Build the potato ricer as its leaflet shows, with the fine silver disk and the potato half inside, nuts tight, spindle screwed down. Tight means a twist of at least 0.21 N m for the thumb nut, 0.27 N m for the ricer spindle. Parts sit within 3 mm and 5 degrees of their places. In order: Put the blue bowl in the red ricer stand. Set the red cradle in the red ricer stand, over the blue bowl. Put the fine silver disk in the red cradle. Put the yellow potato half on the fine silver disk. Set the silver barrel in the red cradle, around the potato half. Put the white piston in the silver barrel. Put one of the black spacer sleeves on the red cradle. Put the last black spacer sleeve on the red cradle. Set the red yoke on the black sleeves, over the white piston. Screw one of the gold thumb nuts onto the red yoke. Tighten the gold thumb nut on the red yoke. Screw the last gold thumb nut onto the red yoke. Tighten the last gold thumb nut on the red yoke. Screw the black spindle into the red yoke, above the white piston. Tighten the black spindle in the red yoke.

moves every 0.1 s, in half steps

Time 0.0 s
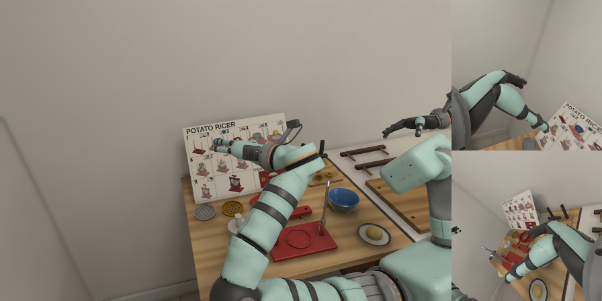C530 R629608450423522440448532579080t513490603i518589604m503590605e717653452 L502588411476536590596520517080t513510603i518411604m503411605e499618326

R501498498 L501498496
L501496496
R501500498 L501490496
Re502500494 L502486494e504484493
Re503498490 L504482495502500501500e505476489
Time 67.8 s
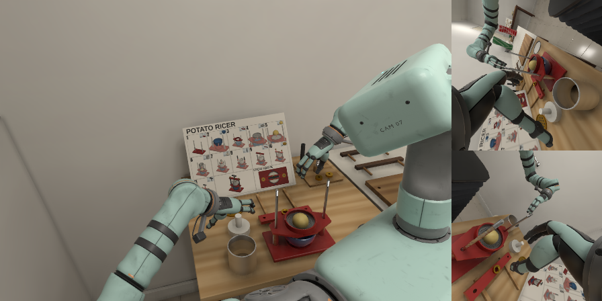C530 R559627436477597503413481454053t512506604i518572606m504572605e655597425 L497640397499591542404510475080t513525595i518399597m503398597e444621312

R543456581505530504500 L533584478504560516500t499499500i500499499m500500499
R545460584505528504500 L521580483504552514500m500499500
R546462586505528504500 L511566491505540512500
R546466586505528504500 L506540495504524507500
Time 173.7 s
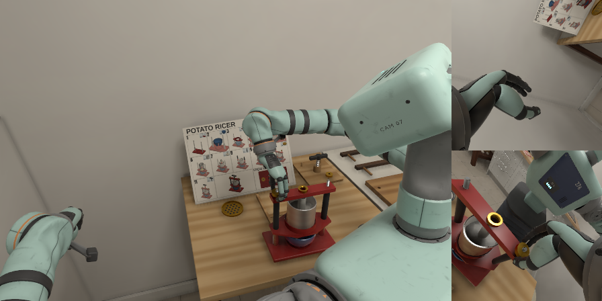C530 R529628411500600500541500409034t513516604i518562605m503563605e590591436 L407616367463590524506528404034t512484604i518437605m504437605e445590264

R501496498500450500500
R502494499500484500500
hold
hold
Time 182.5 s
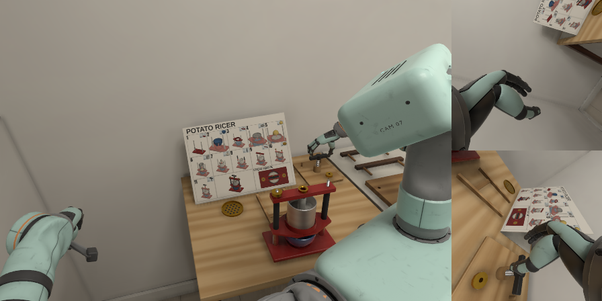C530 R586654498493598519400492505055t513505605i518573605m503573605e646616427 L407616367463590524506528404034t512484604i518437605m504437605e445591265

R561570513474510490500
R543560504477508491500
R524544496483506493500
R512522495491504495500
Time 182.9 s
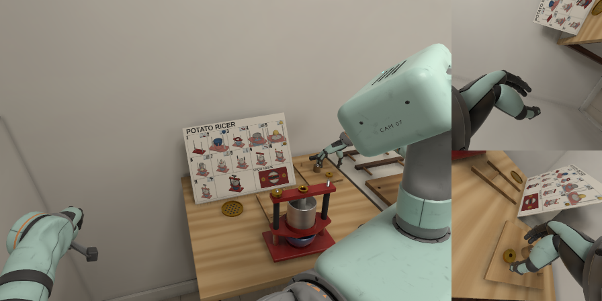C530 R596668499499600502401499512055t513505605i518573605m503573605e641617429 L407616367463590524506528404034t512484604i518437605m504437605e445591265

hold
hold
hold
hold
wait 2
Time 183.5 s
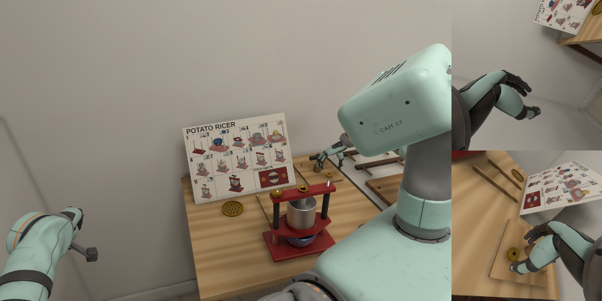C530 R597669499500600501401500513055t513505605i518573605m503573605e641617429 L407616367463590524506528404034t512484604i518437605m504437605e445591265

hold
hold
R500508500t500505500i500494500m500495500
R500520500
R501524498m500495500
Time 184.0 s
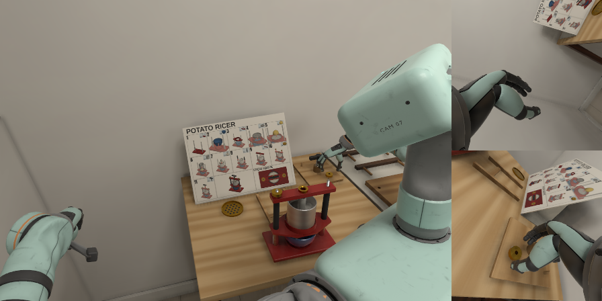C530 R596672499500600501401500513046t513509605i518568605m503569605e639618429 L407616367463590524506528404034t512484604i518437605m504437605e445591264

R501524498t500504500i500495500m500495500
R501520498t500504500i500495500m500495500
R501516498t500504500i500495500m500495500
R501512498t500504500i500495500m500495500
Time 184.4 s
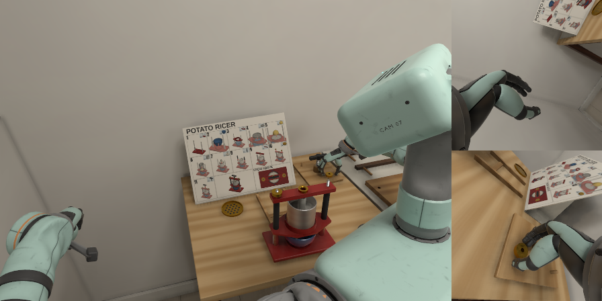C530 R596677499500600500401500513037t513513605i518562605m503563605e637620429 L407616367463590524506528404034t512484604i518437605m504437605e445591264

R501506498t500504500i500495500m500495500
Rt500504500i500495500m500495500
Rt500505500i500495500m500495500
Rt500505500i500495500m500495500
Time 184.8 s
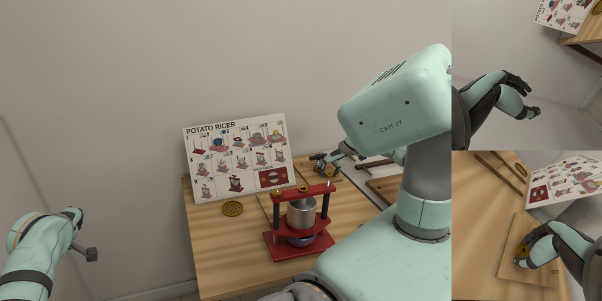C530 R596678499500600501401500513026t513518605i518557605m503557605e637621429 L407616367463590524506528404034t512484604i518437605m504437605e445591264

Rt500505500i500495500m500495500
Rt499500500i500501500m500495500
Rt500504499i500498499m500499499
Rt500508498i500495499m500499499
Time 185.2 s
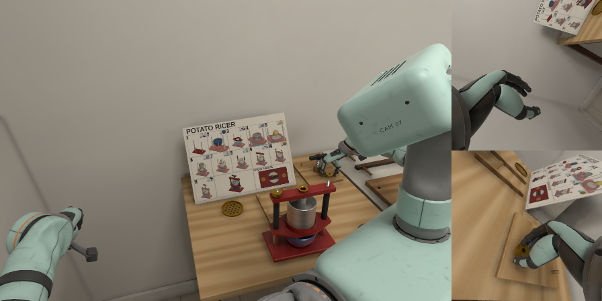C530 R596678499500600501401500513024t513518605i518556605m503555606e637621429 L407616367463590524506528404034t512484604i518437605m504437605e445591264

Rt501511498i500493499m500499499
Rt500509498m500497499
hold
Ri499494498
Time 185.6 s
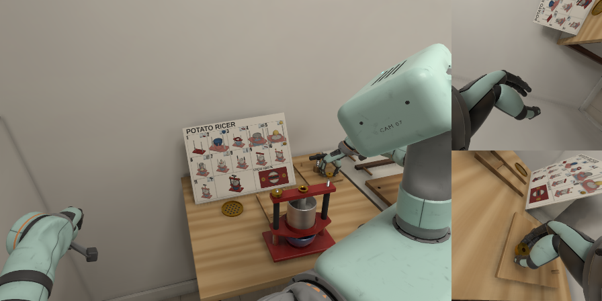C530 R596678499500600501401500513023t513520604i518556606m503555605e637621429 L407616367463590524506528404034t512484604i518437605m504437605e445591264

Rt501508498
hold
R501494496
R501488496
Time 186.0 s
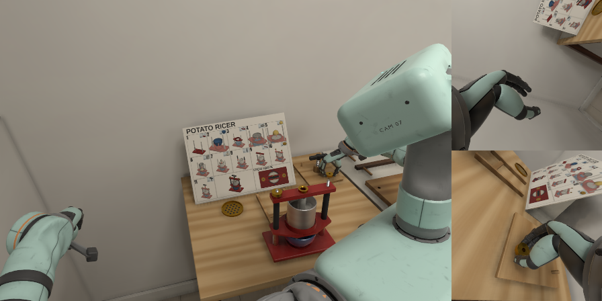C530 R596677499500600501401500513023t513520604i517556605m503554605e637621429 L407616367463590524506528404034t512484604i518437605m504437605e445591264

R501480498
R501472498
R501468498
R501468498
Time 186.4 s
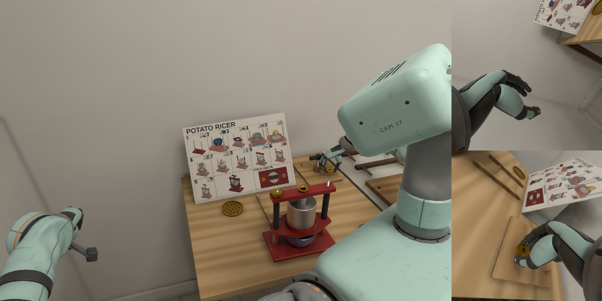C530 R596672499500600501401500513023t513520604i517556605m503554605e639619429 L407616367463590524506528404034t512484604i518437605m504437605e445591264

R501476498
R503486497
hold
R501496498
hold
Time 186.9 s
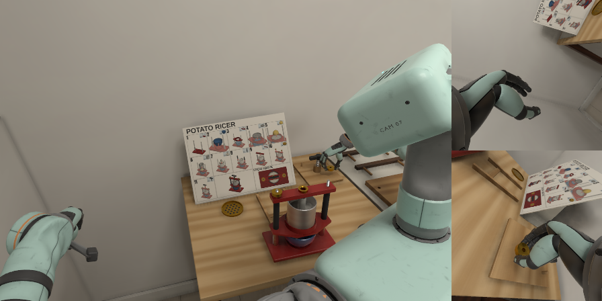C530 R596670499500600501401500513023t513520604i517556605m503554605e640617429 L407616367463590524506528404034t512484604i518437605m504437605e445591264

R499484496500494500500
R500462494500482500500
R496438484500470500500
R489420468498460499500
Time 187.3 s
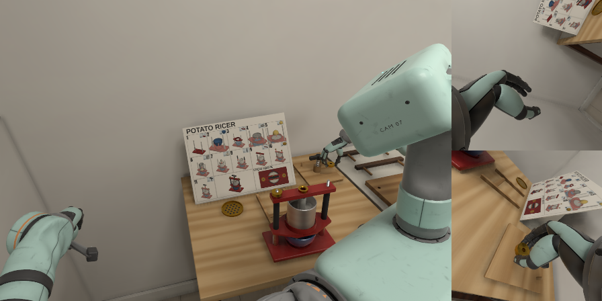C530 R596662498500600501400500500023t513520604i517556605m503554605e640613431 L407616367463590524506528404034t512484604i518437605m504437605e445591264

R483416451498454501500t500510498i500493498e504464507
R480418440499454502500t500511498i500492498m501497499e514470502
R476424433498456499500t500512498m501496499
R474432426498456499500t501512498
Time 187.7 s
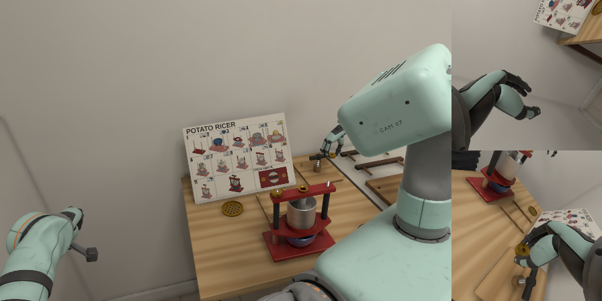C530 R591645486500600501406500466022t512520604i518555605m504554605e644605431 L407616367463590524506528404034t512484604i518437605m504437605e445591264

R473438421498458501500
R472442417496460501500m500496498
R471446414498462501500
R469448414498462501500
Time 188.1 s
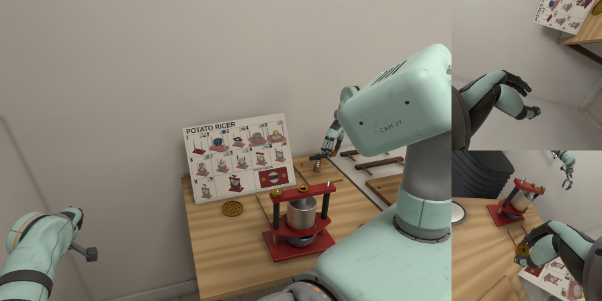C530 R585633468500600500420500439022t513520605i518555605m504554605e648600430 L407616367463590524506528404034t512484604i518437605m504437605e445591265

R467452411496460501500
R467456411496460499500
R468460410498460499500
R466464407498458501500
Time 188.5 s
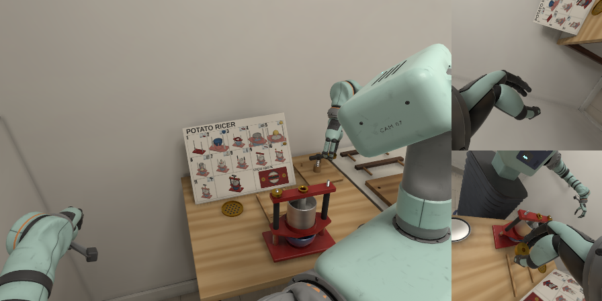C530 R578623449501600500442500418022t513520605i518555605m504554605e647596430 L407616367463590524506528404034t512484604i518437605m504437605e445591265

R466468407498456501500
R466474407498452501500
R468482410496446501500
R471492419496444499500
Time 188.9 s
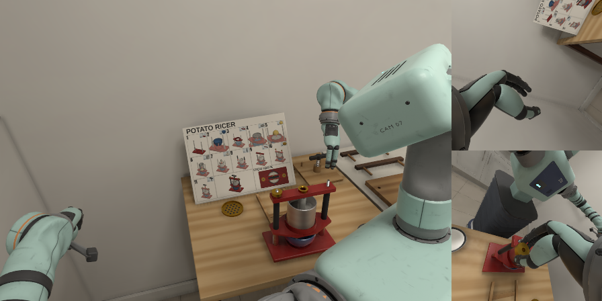C530 R570618429501600499476499403022t513520605i518555605m504554605e639595434 L407616367463590524506528404034t512484604i518437605m504437605e445591265

R478504440498446499500
R486514461498450499500
R495512480498464499500
R502504492499484502500
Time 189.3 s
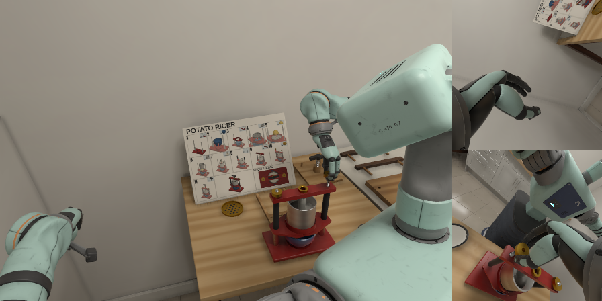C530 R567621420502600498512498401022t513520605i518555605m504554605e630594437 L406617367463590524506528404034t512484604i518437605m504437605e445591265

R502500499499496502500t502510498m500497499
Rt502508498i500494498m500498499
R502498499
Rt500509498
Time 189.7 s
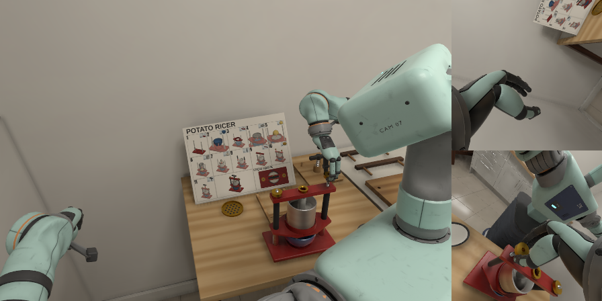C530 R567621419502600498514498401022t514520605i518555605m504554605e629594437 L407616367463590524506528404034t512484604i518437605m504437605e445591264

hold
hold
R505498497
hold
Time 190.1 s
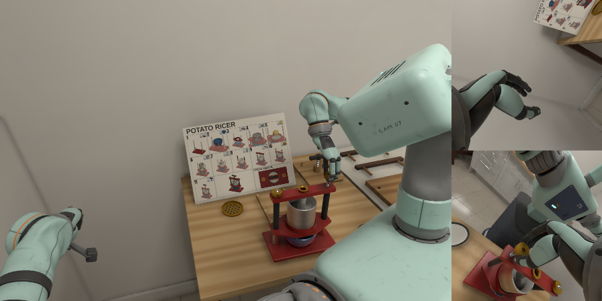C530 R567621419502600498514498401022t513520605i518555605m504554605e630595437 L407616367463590524506528404034t512484604i518437605m504437605e445591264

hold
hold
R502502501504500501500
R504506501506500502500
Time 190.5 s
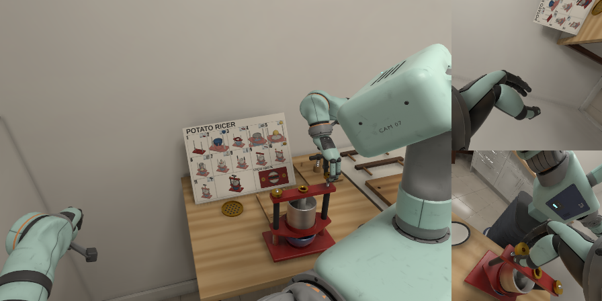C530 R567622420501600500514500401022t513520605i518555605m504554605e630595437 L407616367463590524506528404034t512484604i518437605m504437605e445591264

R504508501504500501500
R502508499
R502508499
R502506499
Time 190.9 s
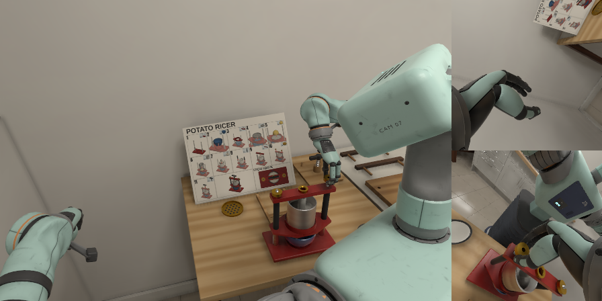C530 R567624420501600501514501401022t513520605i518555605m504554605e630595437 L407616367463590524506528404034t512484604i518437605m504437605e445591264

R502506499e498512499
R502508499
R502510499
R502508499
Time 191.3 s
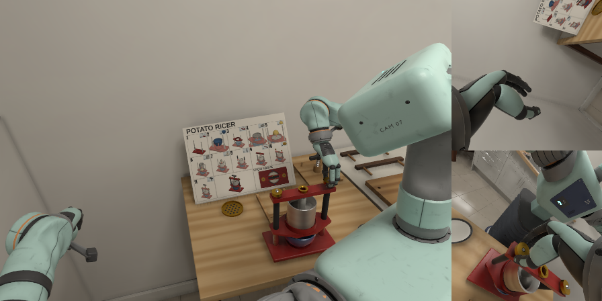C530 R567627420501600501514501401022t513520605i518556605m504554605e631598436 L407616367463590524506528404034t512484604i518437605m504437605e445591264

hold
hold
R502500499502538501500t501510498i499493499
R502500499502578501500t501509498i499494499m500498500
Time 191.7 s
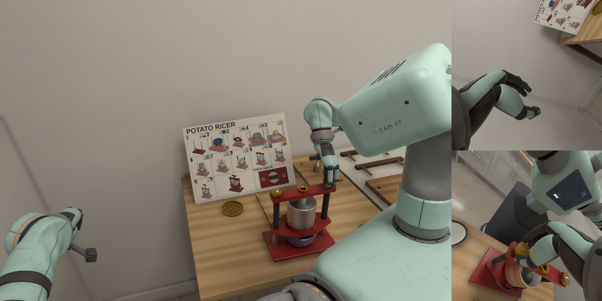C530 R567627420501600502493502400022t513520605i518555605m504554605e633600436 L406617367464590524506528404034t512484604i518437605m504437605e445591265

R502500499500590500500t501510498i499493498
R502500499498590499500t501511498i499492498
R502500499500592500500t502512497m500497499e553542467
R502500499500592500500
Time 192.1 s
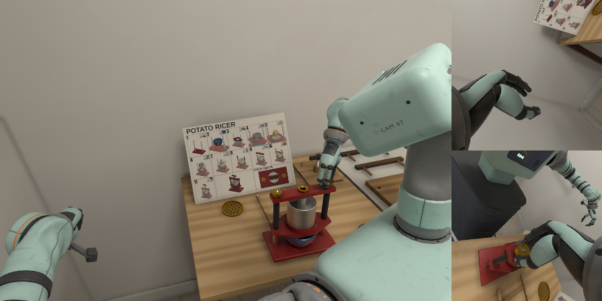C530 R567627420502600501431502428022t512520604i517555605m503554605e645609430 L407616367463590524506528404034t512484604i518437605m504437605e445591265

R502500499499592502500
R502500499499584502500
R502500499499552502500
hold
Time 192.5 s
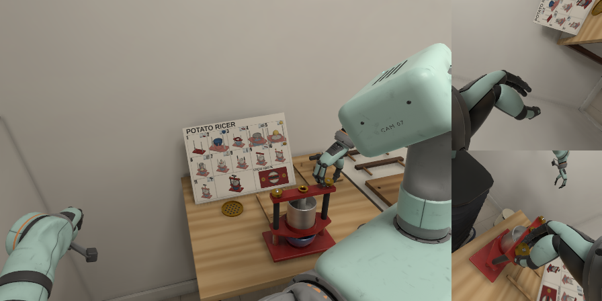C530 R567627420501600499405501469022t512520604i517555605m503554605e653613424 L407616367463590524506528404034t512484604i518437605m504437605e445591265

hold
hold
R502498499500510500500t501506499i500496499m500499500
R503498497502520501500t499500500i500500501m500500501
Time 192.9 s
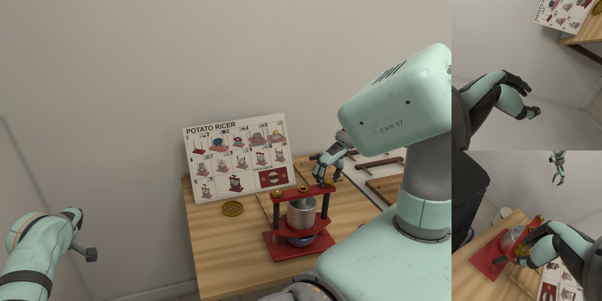C530 R567627420501600499403501474023t512519604i518556606m503554605e654613423 L407616367463590524506528404034t512484604i518437605m504437605e445591265

R503498497502522501500t500499500i500501500m500501500
R504498499502522501500t501499500i500502500m500502500
R504498499502524501500t501498500i500502499m500502499
R501496498502522501500t501497500i500503500m500503500
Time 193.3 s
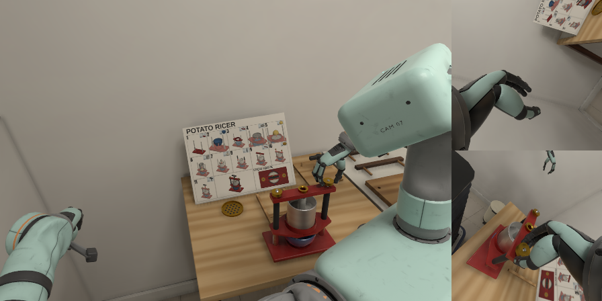C530 R567627420501600500400501492028t512517604i518558606m503557605e656614422 L407616367463590524506528404034t512484604i518437605m504437605e445591265

R495496496499512502500t500497500i500506500m500507500
R488498492t500499500i500505500m500506500
R486498477500496500500i500503500m500503500
R492498464500492500500
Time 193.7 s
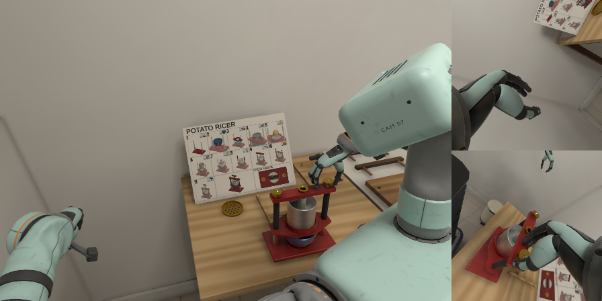C530 R564627416500600500400500493038t512513605i518563606m503563605e653614423 L407616367463590524506528404034t512484604i518437605m504437605e445591265

R520498473500492500500t501504500e513508489
R546496492500492500500i500499500
R532498520500490500500
R504498543500490500500
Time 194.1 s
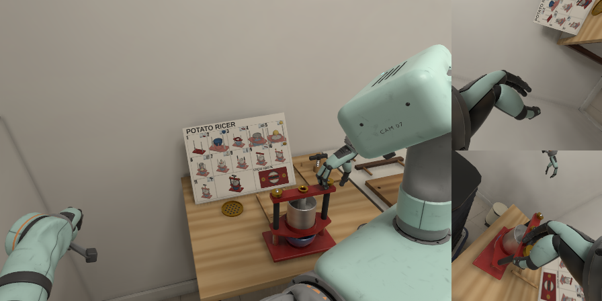C530 R570627417500600500401500486035t513516605i518563606m503565606e658615420 L407616366463590524506528404034t512484604i518437605m504437605e445591265

R498498556500490500500
R501500554500490500500t500499500m500496499
R480498525502492501500i499496499
R462498489502492501500
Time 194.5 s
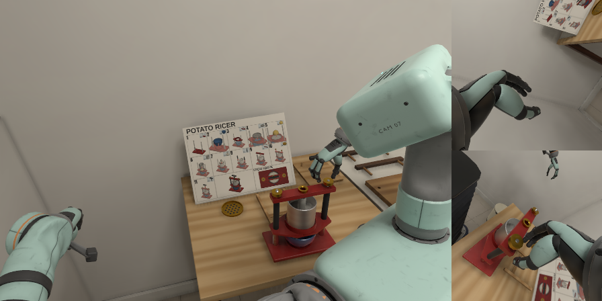C530 R565627425500600500402500479034t513516605i518562605m503562605e654613423 L407616367463590524506528404034t512484604i518437605m504437605e445591265

R479498465500492500500m500501500
R506496456500492500500
R511496453500490500500t501501500
R507498454500490500500t504504500i500501500
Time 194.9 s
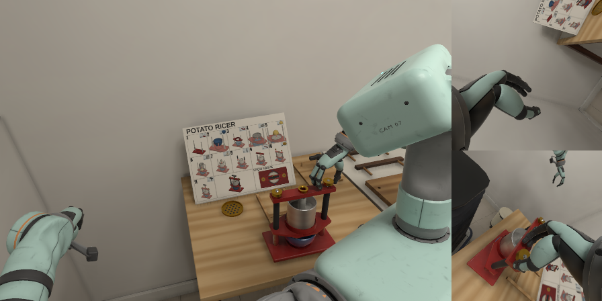C530 R565627416500600501404500472038t511512605i517562605m503563605e652614424 L407616367463590524506528404034t512484604i518437605m504437605e445591265

R526498474500492500500t504506500
R547498503500492500500
R525498528500490500500t500501500
R494498544498490499500
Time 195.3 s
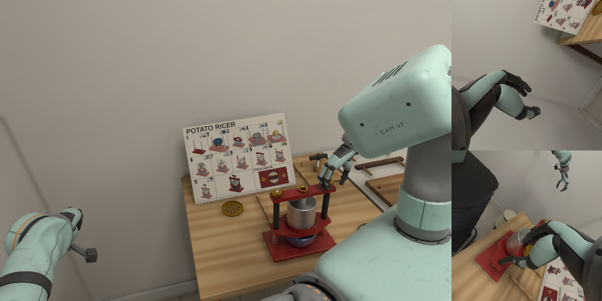C530 R570627418500600501406500465035t513516605i518563605m504566606e657613421 L407616366463590524506528404034t512484604i518437605m504437605e445591265

R486498554500490500500m500498500
R489498553500492500500
R476498518500492500500i500496500
R465498477502492501500i500496500
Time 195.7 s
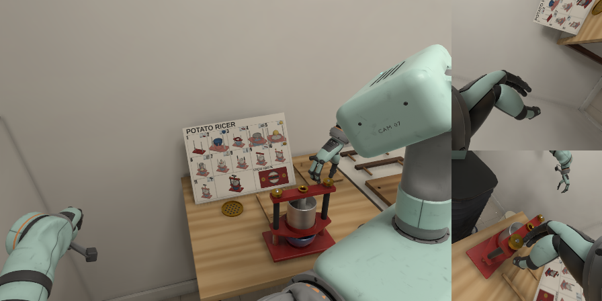C530 R565627424501600500409500458034t513516605i518563605m504562605e651612425 L407617367463590524506528404034t512484604i518437605m504437605e445591265

R486496461502492501500i500499500
R514496460502492501500
R519498456499490502500
R517498455498490501500t505504500e507512492
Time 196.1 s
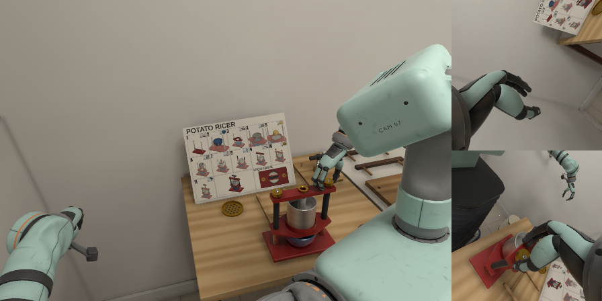C530 R566627416500600501412500452039t510511605i518563605m504562605e651612425 L407616367463590524506528404034t512484604i518437605m504437605e445591265

R533498480500492500500e521504483
R544498513500492500500
R518498530498490499500t500501500
R484498541498490499500
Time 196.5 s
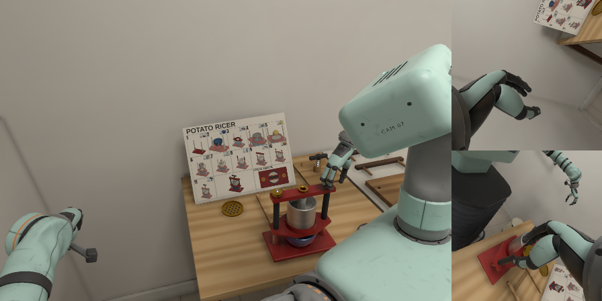C530 R570627418500600500416500446035t513516605i518563605m504565606e655612423 L407616366463590524506528404034t512484604i518437605m504437605e445591265

R475498551500492500500
R478498548502492501500
R472498511502492501500i499496500
R469498470502492501500i499496500
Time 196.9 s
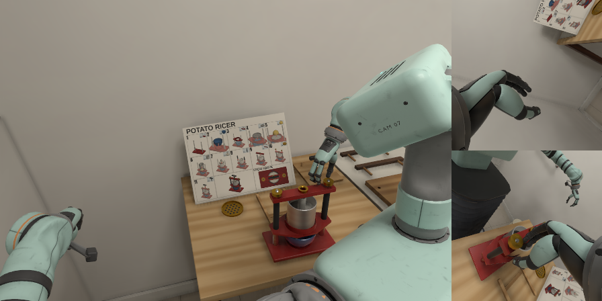C530 R564627424500600500420500440034t513516605i518563605m504562606e648611428 L407617367463590524506528404034t512484604i518437605m504437605e445591265

R495498459502490501500i500499500
R523496463500490500500
R528496460498492499500
R524498459500492500500
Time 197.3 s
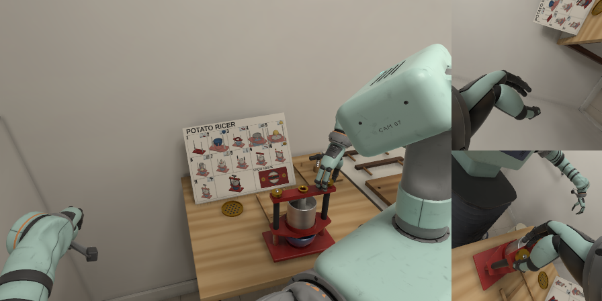C530 R567627416500600501424500435038t511511605i518562605m504562606e649611427 L407616367463590524506528404034t512484604i518437605m504437605e445591264

R535498487500490500500t504506500
R540496520498490499500
R511498534498492499500t500501500
R475500536500492500500
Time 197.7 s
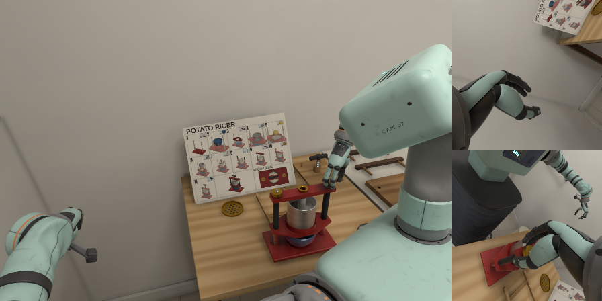C530 R571627419500600500429500430034t513516605i518562605m504565606e653609425 L407616366463590524506528404034t512484604i518437605m504437605e445591265

R464498544502492501500
R469498541500492500500
R472498504500492500500
R475498464502490501500i499496500e468516511
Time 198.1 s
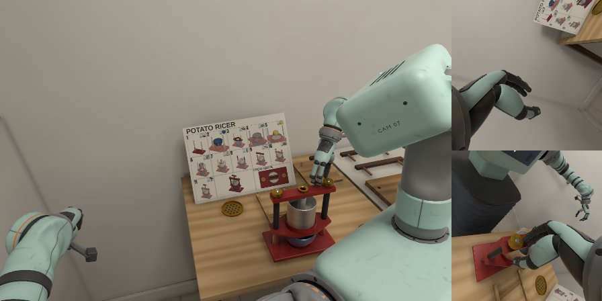C530 R563627423500600500434500425034t513516605i518563605m504562606e644609430 L406617367464590524506528404034t512484604i518437605m504437605e445591265

R502496457502490501500i500499500e494514500
R530496467502492501500
R537498467500492500500
R533498466498490499500t505504500
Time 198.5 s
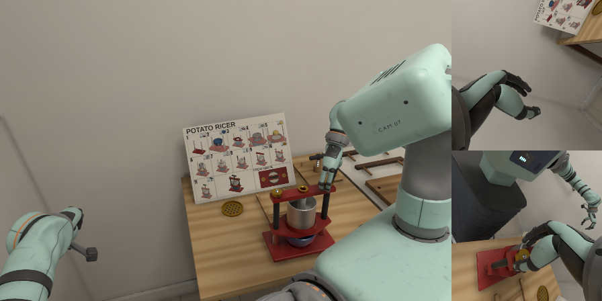C530 R568627416500600501440501420039t510511605i518562605m504562606e646610429 L407616367463590524506528404034t512484604i518437605m504437605e445591264

R537498494498490499500t505507499
R536498527500492500500
R502496536500492500500t500501500
R469498527500490500500
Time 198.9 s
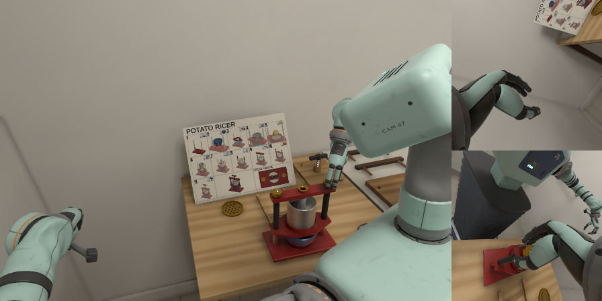C530 R571627420500600500446500416034t513517604i518562605m504565606e649607428 L407616366463590524506528404034t512484604i518437605m504437605e445591265

R469498508500490500500
R483498495500492500500
hold
R504496493
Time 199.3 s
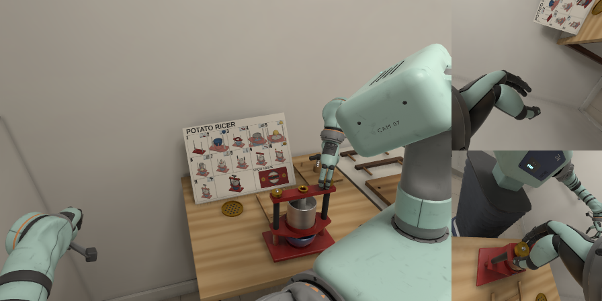C530 R567627420500600500450500414033t513516605i518563605m504562606e643608431 L406617367463590524506528404034t512484604i518437605m504437605e445591265

R506498495
hold
hold
hold
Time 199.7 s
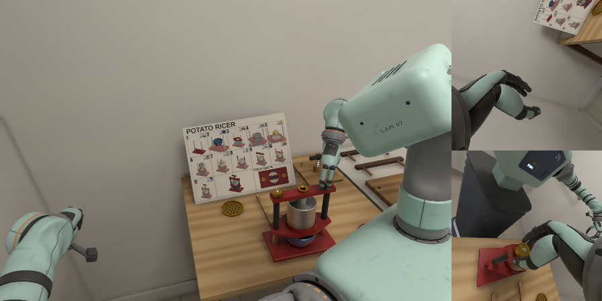C530 R567627420500600500450500414033t513516605i518563605m504562606e644608430 L407616367463590524506528404034t512484604i518437605m504437605e445591265

hold
R501496498
hold
hold
R502498501
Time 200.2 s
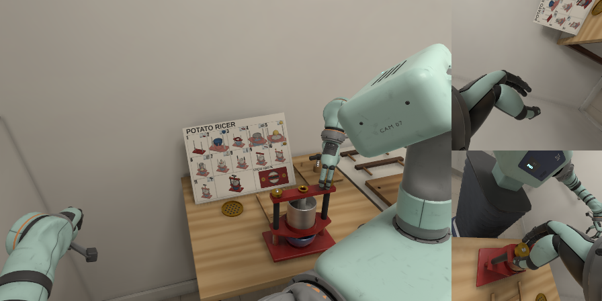C530 R567627420500600500450500414033t513516605i518563605m504562606e643608431 L407616367463590524506528404034t512484604i518437605m504437605e445591265

hold
R502498494
R499498487
R505496476500498500500
